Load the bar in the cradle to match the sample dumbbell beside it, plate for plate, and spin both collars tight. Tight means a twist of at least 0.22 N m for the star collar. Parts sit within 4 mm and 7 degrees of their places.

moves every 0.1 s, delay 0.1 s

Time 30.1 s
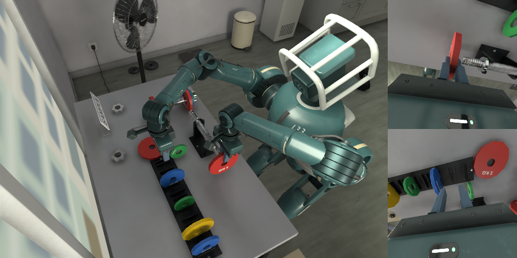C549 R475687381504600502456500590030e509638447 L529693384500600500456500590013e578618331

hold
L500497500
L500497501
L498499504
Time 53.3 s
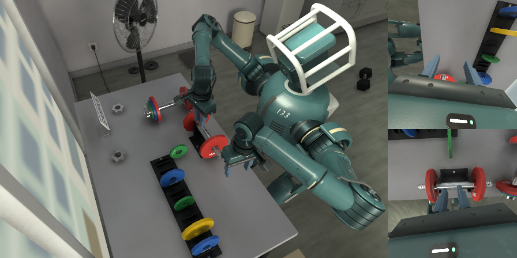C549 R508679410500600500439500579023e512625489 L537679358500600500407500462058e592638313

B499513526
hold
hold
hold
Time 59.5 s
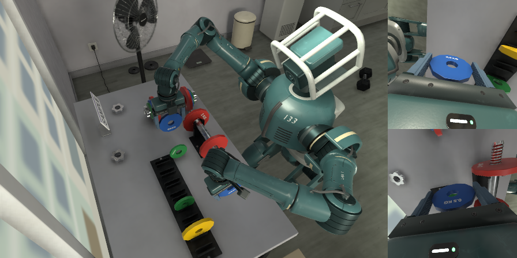C549 R478685425500600499590500544093e510630497 L532694358535592516417538460093e578644316

R510501552501500500500e510516549 L496515554504500493500e468507522
R514504549e509523548 L497515551504500494500e470507522
R519510541e510523542 L497512542503500495500e476506519
R523516532e511520535 L497508530e483504514
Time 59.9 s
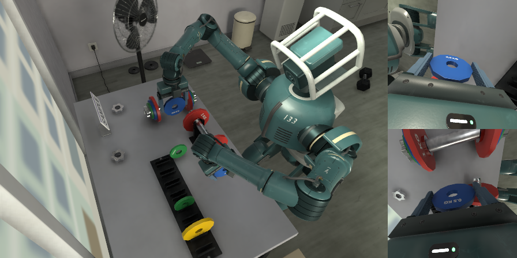C549 R481686443500600499590500544093e513635513 L531700377543588520421547462093e568646323

R526525521e507523527 L498504515501499499500e492502507
R526530512e502525520
R521529505 L500499500501500500500
R514522501
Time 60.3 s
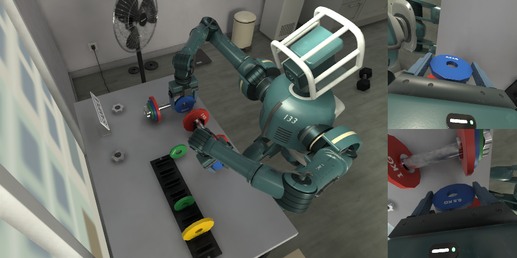C549 R492696453500600500590500544093e516645525 L530703385545587521422550462093e564647327

R507512500
hold
hold
hold
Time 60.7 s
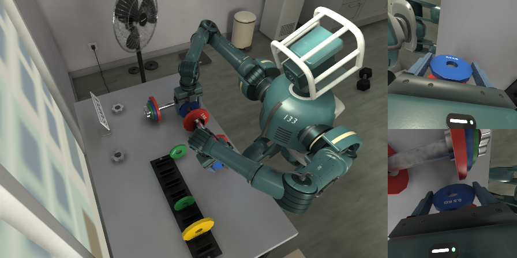C549 R495703454500600500590500544093e516648527 L530703385545587522422550462093e564647327

hold
hold
R500499500
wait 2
R500498501
hold
R500498500
R502498496 L499499503
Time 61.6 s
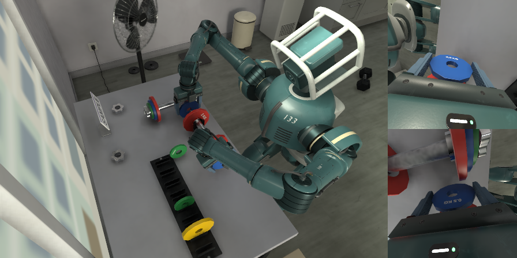C549 R495703454501600500590500544093e516648527 L530703385545587522422550462093e564647327

R503498493 L498499506
R504498492 L497499508
R504498492 L496498508
R505498491 L496498508
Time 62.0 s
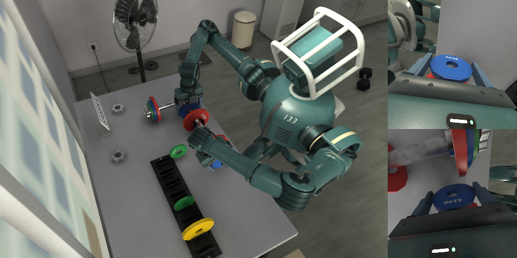C549 R496703452501600500590500544093e515647525 L529703387545587522422550462093e563648328

R505499492 L496499508
R503499495 L497499505
hold
L500498500
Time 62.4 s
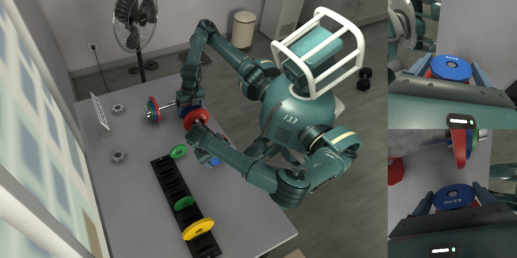C549 R498703449500600500590500544093e514646523 L528703390545587522422550462093e561648330

R501498500
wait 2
R503498494 L497498506
R505498489 L495498511
R507498485 L493499515
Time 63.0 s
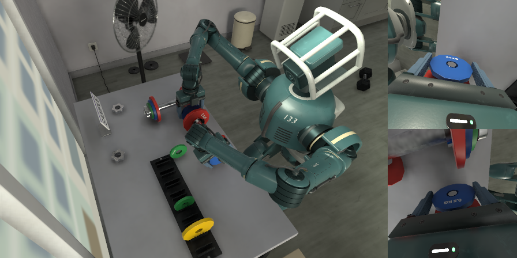C549 R498703448501600500590500544093e514645522 L527703391545587522422550462093e560648331

R507498485 L493499515
R507498487e497490488 L494499513
R505498490e499491491 L495499510
R504499494 L497499506
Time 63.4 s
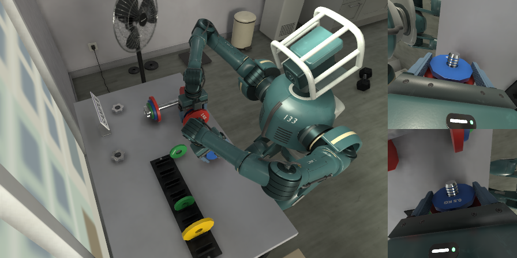C549 R501703442501600500590500544093e512642517 L525703397545587522422550462093e557648336

R502499496 L498499504
R501499498 L499499502
R501500499500500501513 L499500502500500500513
hold
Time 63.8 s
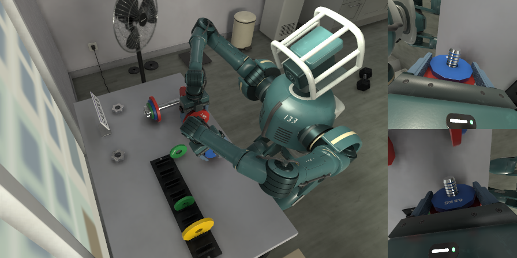C549 R502703440501600500590500544093e511640515 L524703398545587521422550462093e556649338

R500500500500500500500
hold
R500499500 L500500500
R499492502 L498493496
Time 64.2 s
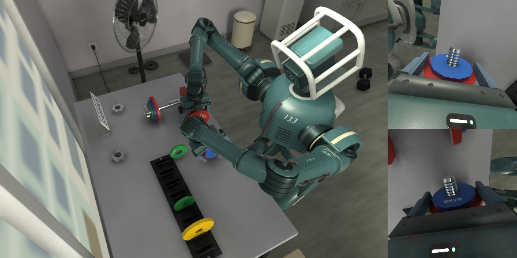C549 R502703440500600500590500544105e511640515 L524703399545587522422550462106e555649338

R498482504 L494487490
R499475504 L490485482499500502500
R500471502 L486488475498500505500
R502468495 L480491465495500510500e510489492
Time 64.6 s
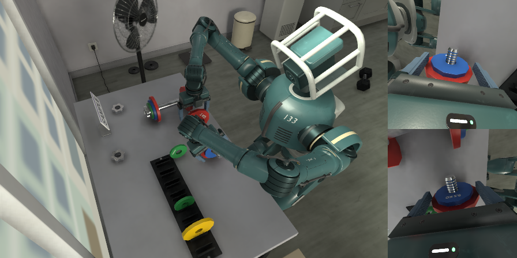C549 R501697441500600500590500544106e513639516 L521699395544587521422549462106e556647337

R503467488500500501485 L476494457493500513485e512488491
R502473480 L473496453493500514500e512491489
R498482473 L472498451493500514500e511495489
R492493466 L472499451493500514500
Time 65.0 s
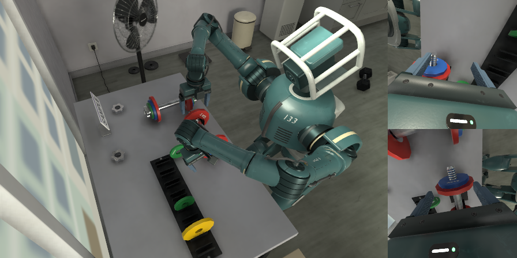C549 R502684437499600500590501544091e514633512 L512696379529595514415532459092e561644333

R487503462e492490463 L473500451493500514500
R482514459499499501500e489495461 L473501451493500513500
R478523459e487502460 L475502453493500512500
R475528461 L480503462495500509500
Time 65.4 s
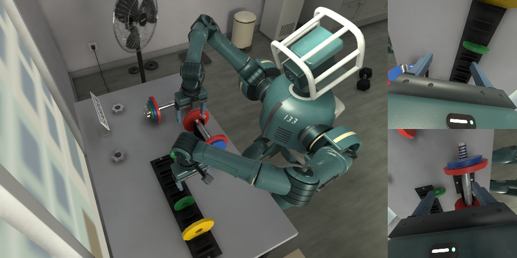C549 R497684421499600500590501544091e510629496 L500696358510599505410511457091e564643329

R475529464499500501500 L487503473497500506500
R479525472 L494501486
R485518481 L498500496
R492509490500500501500
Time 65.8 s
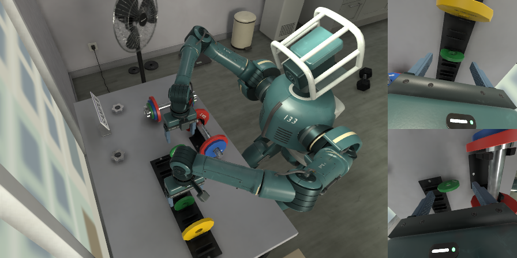C549 R487695407498600499590502544091e504633481 L493697346500600500410501457091e566644326

L500500501
R500501500
hold
hold
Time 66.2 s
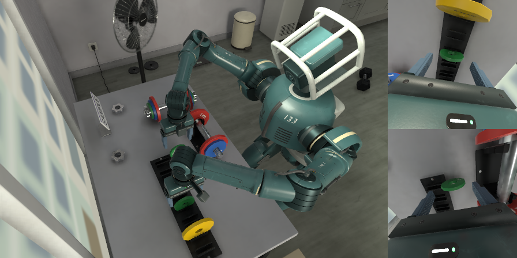C549 R485698404497600499590503544091e503635478 L493697346500600500410500457091e566644327

hold
R500508500 L500509500
R499518500 L500520499500500501500
R499527500 L500530499
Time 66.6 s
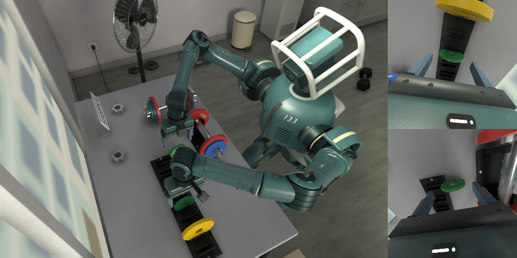C549 R485701404497600499590503544091e503636478 L493701346500600500410500457091e566646326

R499530500 L500532499
R499527500e495508498 L500528500500501500500
R499519500e497505498 L500521500
R500509500e499502499 L500511500
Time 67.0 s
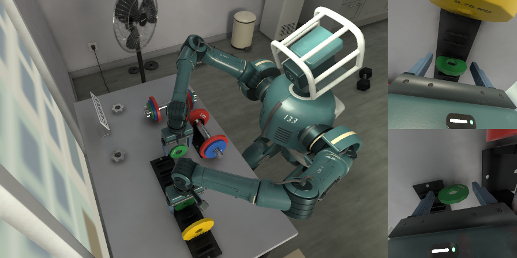C549 R485711404497600499590503544091e501639478 L493711346500600500409500458091e565650324

R500504500e500501500
L500500500
R500499500500500499466 L500500500501500500466
R500499500
